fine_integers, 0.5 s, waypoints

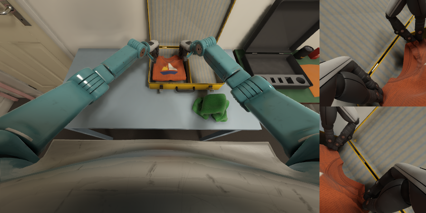R 704 -130 64, 23 9 -97, 90 37 24, 0, tips 15 39 125, 21 50 126, 4 51 126. L 713 30 61, 29 -14 -95, -85 41 -33, 0, tips 15 -41 126, 22 -47 125, 4 -50 127. Base. Head 1 66. Camera 129 1 554, 41 0 -91, 1 -100 0
70425,-12952,6370,16656,24783,3041,0,1494,3881,12530,2148,5021,12564,411,5099,12579,71329,2986,6134,-15660,24824,-4136,0,1526,-4057,12590,2202,-4735,12468,421,-5040,12730,0,0,0,112,11512

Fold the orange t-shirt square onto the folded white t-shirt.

70416,-12871,6171,16648,24781,3048,0,1612,5332,12037,2063,4164,12268,445,4658,12368,71849,2912,5823,-15591,24719,-4270,25,1613,-5593,12099,2060,-3987,12197,479,-4239,12318,0,10,0,112,11512
